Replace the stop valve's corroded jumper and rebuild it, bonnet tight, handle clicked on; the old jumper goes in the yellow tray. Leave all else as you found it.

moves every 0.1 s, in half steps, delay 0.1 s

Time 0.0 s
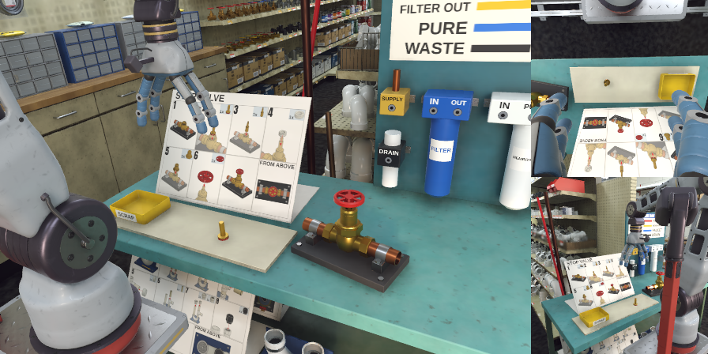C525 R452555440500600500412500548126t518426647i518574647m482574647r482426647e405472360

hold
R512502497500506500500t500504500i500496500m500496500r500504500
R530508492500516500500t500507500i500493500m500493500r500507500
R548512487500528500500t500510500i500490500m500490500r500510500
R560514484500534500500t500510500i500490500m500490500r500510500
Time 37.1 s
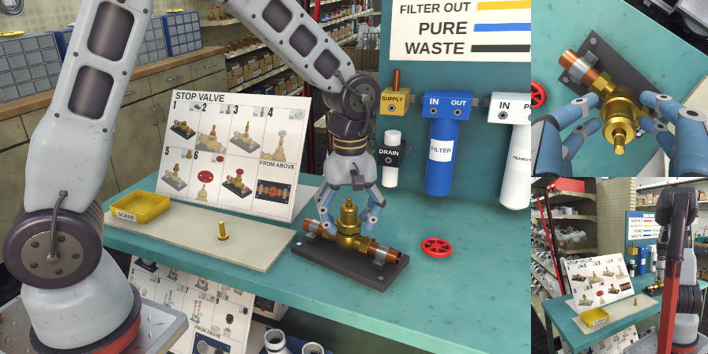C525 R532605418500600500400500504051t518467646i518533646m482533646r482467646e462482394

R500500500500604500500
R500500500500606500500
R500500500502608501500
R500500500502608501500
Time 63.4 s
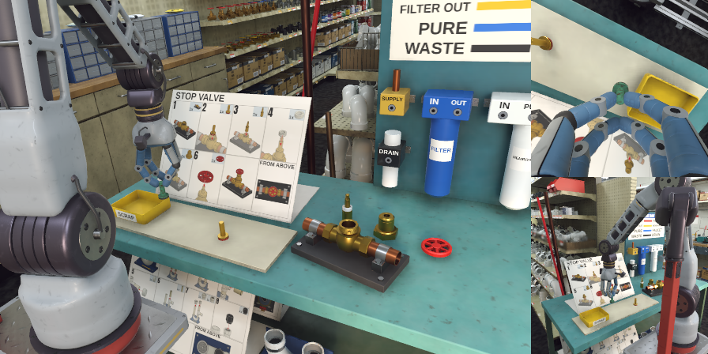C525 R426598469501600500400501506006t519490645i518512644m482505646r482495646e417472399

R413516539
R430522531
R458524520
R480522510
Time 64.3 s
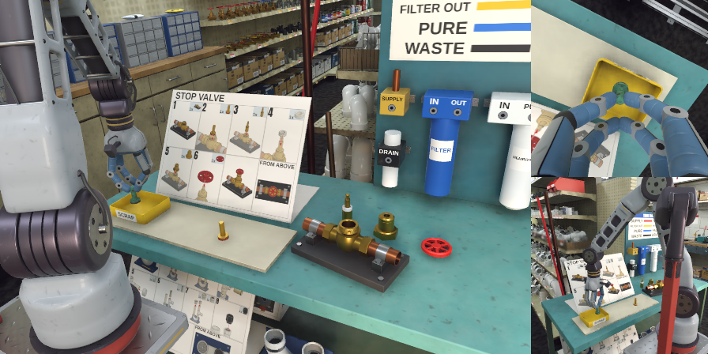C525 R410605476500600500400500506006t519490645i518512644m482505646r482495646e413474409

R502532501
R500538500
R499532502
R500528500
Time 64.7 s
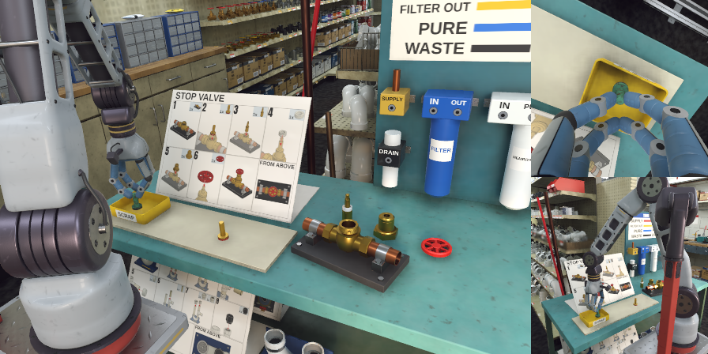C525 R410610476500600500400500506006t519490645i518512644m482505646r482495646e413476413

R500520500
R500510500
hold
hold
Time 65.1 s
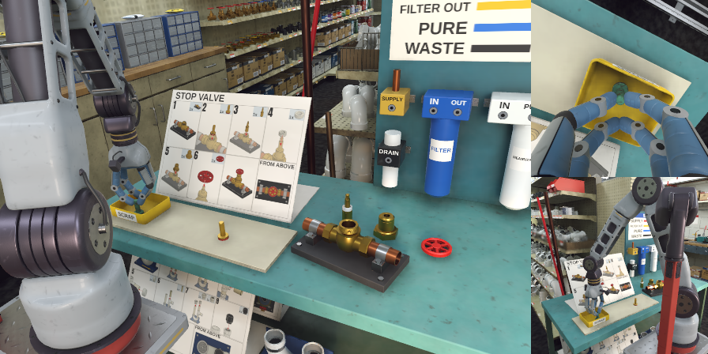C525 R410614476500600500400500506006t519491645i518513644m482505646r482495646e413477417

R500490500
R500476500
R500464500
R500460500
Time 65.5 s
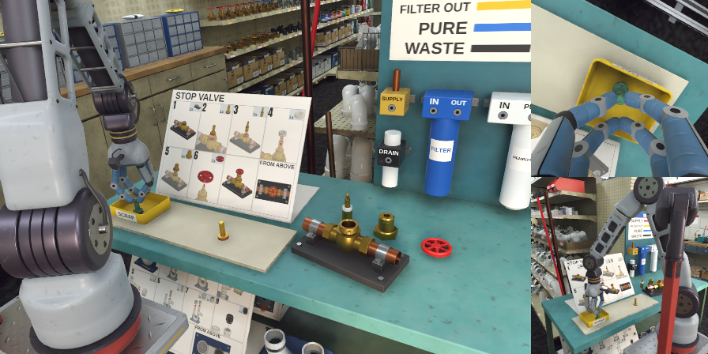C525 R410611476500600500400500506006t519491645i518513645m482505646r482495646e413475413

R500466500
R500478500
R500490500
hold
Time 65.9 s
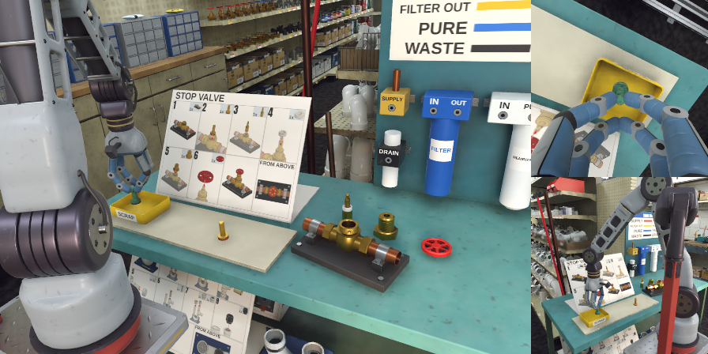C525 R410605476500600500400500506006t519491645i518513645m482505646r482495646e414474409

hold
R498516504
R498532510
R498538510
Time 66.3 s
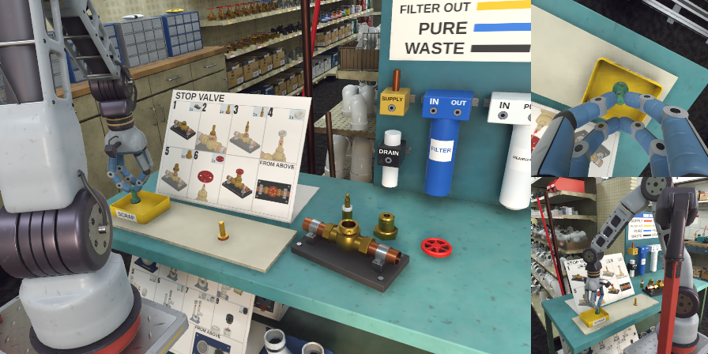C525 R410607477500600500400500506006t519491645i518513645m482505646r482495646e413475412

R497534507
R498528504
R499520502
R500510500
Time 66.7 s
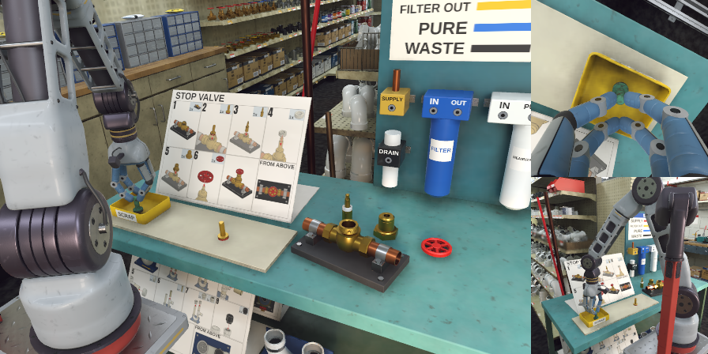C525 R409613478500600500400500506006t519491645i518513645m482505646r482495646e413477417

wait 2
Rt500511495i500484493m500480489r500520490
R500502500t500504498i500494498m500493497r500507497
Rt500499500i500500501m500501500r500499500
Ri500501500
Rt500499500
R500498500t500499500i500501500m500500499r500500499
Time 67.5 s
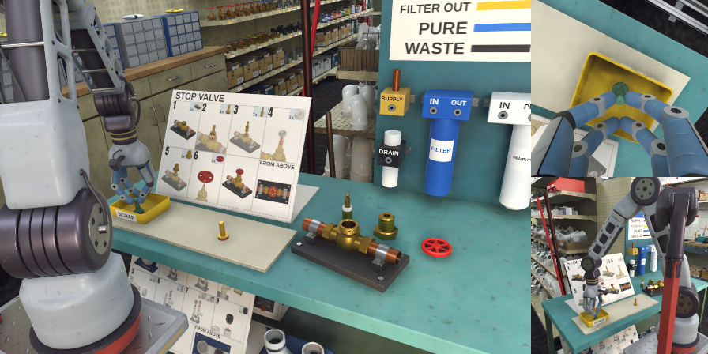C525 R409614478500600500400500506009t519489645i518514645m482507647r482493647e413477418

R500484500t500497500i500502500m500502500r500498500
R503468499t500492500i500508500m500508500r500492500
R521456488t500491501i500509501m500512500r500488500
R542454476t500494501m500511500
